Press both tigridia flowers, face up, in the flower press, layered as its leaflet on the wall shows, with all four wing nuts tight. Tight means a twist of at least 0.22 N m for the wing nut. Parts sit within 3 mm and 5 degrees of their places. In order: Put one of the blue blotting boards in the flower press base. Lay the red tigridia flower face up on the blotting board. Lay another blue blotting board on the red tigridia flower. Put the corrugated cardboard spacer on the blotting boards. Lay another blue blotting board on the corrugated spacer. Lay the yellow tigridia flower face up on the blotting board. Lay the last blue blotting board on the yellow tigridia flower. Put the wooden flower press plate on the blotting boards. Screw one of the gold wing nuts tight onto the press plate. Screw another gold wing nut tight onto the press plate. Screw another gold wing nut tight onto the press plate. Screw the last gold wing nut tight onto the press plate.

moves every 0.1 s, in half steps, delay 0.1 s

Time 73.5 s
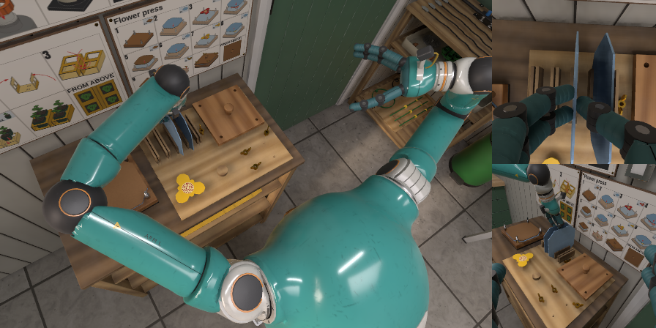C564 R575623367408533520516485598126t500425646i512574647m488574647e665664381 L461680373480594529584501554000t500509646i512493647m488493647e441625289

L503434495t500477486i500519490m500518490
L508426485m500517491
L526436461t500478487m500517491
L544452432e500470458
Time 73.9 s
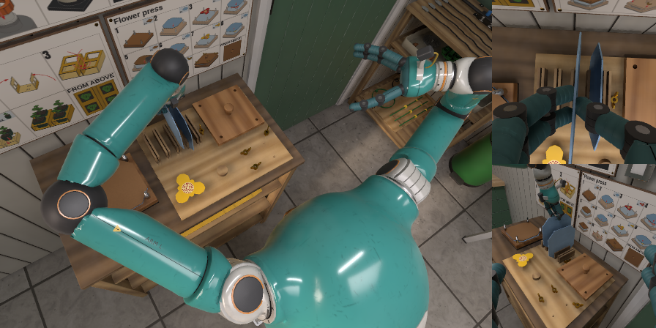C564 R575623367408533520516485598126t500425646i512574647m488574647e665664381 L462665371480594529584501554000t500507644i512494646m488494646e443620286

L555460412e499470448
L559460403e498474446
L546460409e499480448
L524460420501498498500e494490445
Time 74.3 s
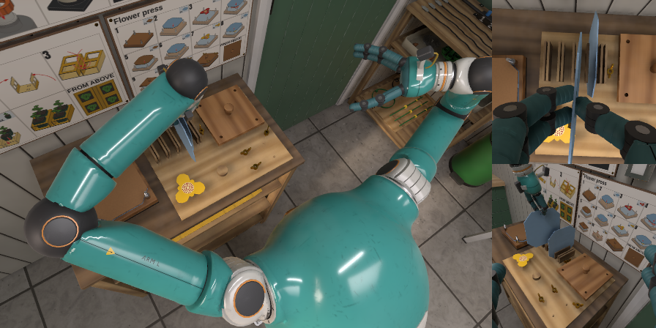C564 R575623367408533520516485598126t500425646i512574647m488574647e665664381 L474656352479593530584501554000t500507644i512494646m488494646e442614274

L484476427505498490500e474526428
L444494433512498484500
L416514442517496480500
L406522451520496477500
